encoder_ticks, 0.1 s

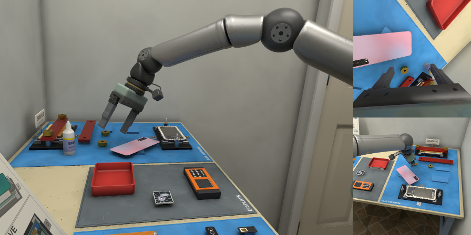R joints 26 60 -15 52 40 53 -7, 731 -352 77, 46 9 -88, 60 70 38, 92. Torso joints 463. Base. Camera 729 413 299, -23 -94 -24, -97 22 6
2345,2734,1881,2638,2503,2653,1965,92,463,0,0,2048

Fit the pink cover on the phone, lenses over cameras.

2332,2746,1852,2604,2446,2718,1800,92,463,0,0,2048
